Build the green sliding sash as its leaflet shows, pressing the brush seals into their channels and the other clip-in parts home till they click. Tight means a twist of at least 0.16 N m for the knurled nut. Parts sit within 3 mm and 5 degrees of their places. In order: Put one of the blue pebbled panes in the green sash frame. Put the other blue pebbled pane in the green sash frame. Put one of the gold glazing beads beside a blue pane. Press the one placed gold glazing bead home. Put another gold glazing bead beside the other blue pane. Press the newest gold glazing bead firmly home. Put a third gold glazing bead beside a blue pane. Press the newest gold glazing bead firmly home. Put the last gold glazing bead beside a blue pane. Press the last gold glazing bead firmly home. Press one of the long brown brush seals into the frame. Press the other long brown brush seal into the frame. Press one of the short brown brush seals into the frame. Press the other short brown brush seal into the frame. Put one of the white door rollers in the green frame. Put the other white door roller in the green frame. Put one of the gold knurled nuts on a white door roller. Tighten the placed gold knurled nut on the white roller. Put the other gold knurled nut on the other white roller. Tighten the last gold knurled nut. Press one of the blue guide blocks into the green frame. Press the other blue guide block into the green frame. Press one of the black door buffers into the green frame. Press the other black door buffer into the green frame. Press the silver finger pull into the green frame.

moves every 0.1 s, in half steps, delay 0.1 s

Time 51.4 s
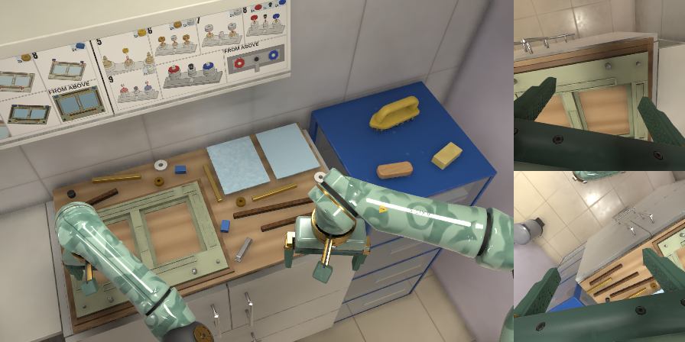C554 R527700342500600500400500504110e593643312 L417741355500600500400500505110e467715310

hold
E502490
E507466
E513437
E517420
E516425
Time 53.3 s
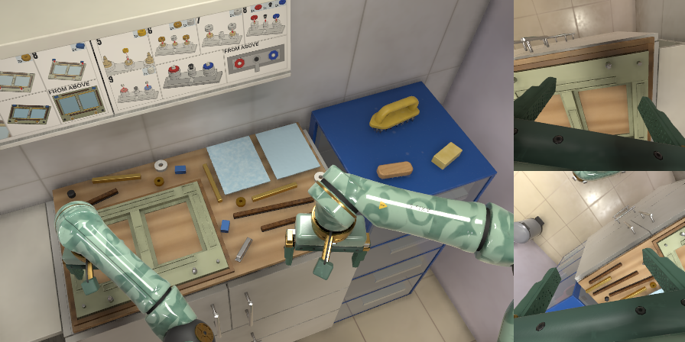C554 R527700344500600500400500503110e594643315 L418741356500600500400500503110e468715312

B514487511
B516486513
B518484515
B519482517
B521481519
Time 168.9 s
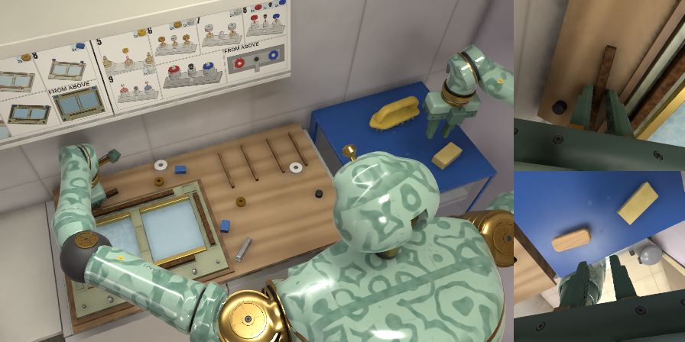C554 R609722438500600500599500510028e669686400 L391766421489598519552522417019e422696345

L500502500
hold
hold
L501500498502500501497
hold
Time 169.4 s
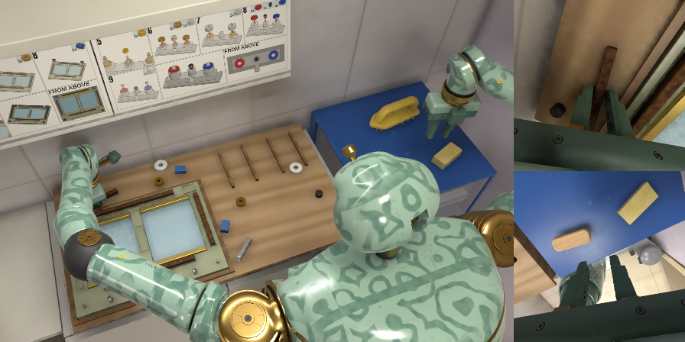C554 R609722438500600500599500510028e669686400 L391767421489598518552521417018e422697346

L500498500500500500497
hold
L500500500500500500497
hold
L500500497500500500497
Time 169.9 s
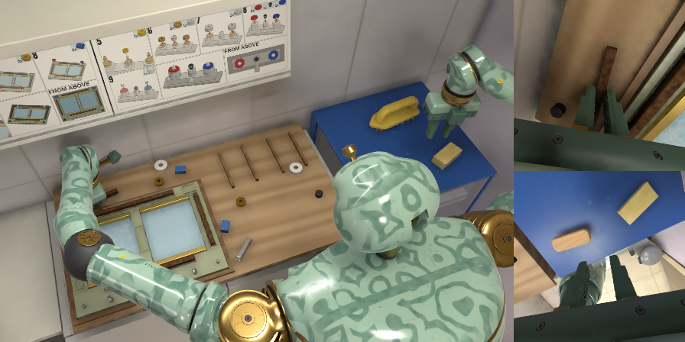C554 R609722438500600500599500510028e669686400 L391767422488598518552522417012e422697346

hold
hold
hold
L501492498500500500494
L502480494500500500494
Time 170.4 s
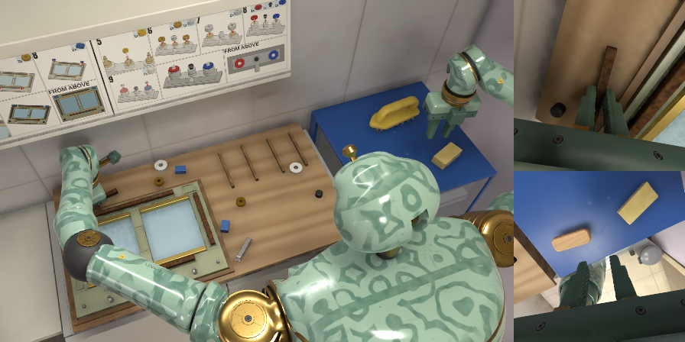C554 R609722438500600500599500510028e669686400 L391767421488598518551522417011e422696345

L507464480500500500495
L512452467
L515448456500496500500
L515450449498488499500
L507458439498464499500
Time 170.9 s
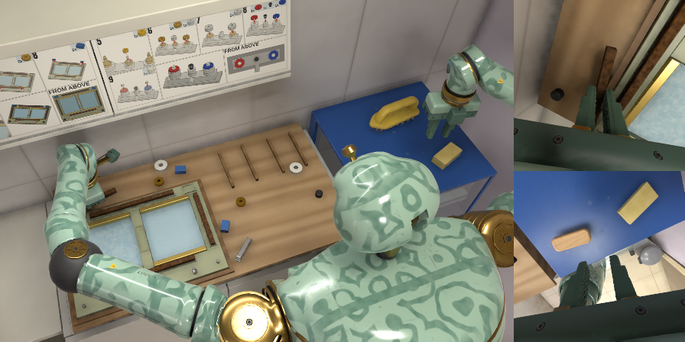C554 R609722438500600500599500510028e669686400 L394756414488597519553522418011e418690334

L497468429497440500500
L488480427496422499500
L484490434496412499500
L481498437496408499500
L479502438496408499500
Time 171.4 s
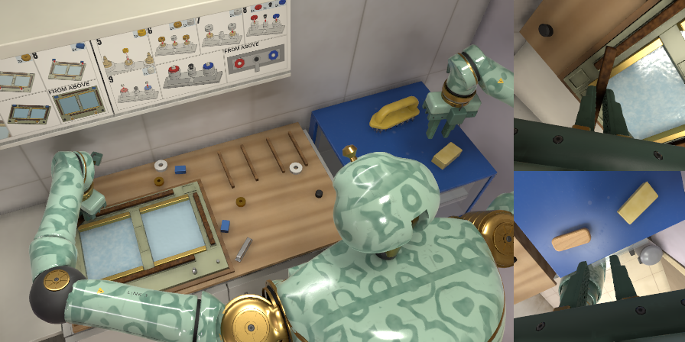C554 R609722438500600500599500510028e669686400 L392751397481598507591520464011e416689322

L479506438497410498500e498498486
L478514442497416498500
L482528457497440498500
L487542473498464499500
L492538487500484500500
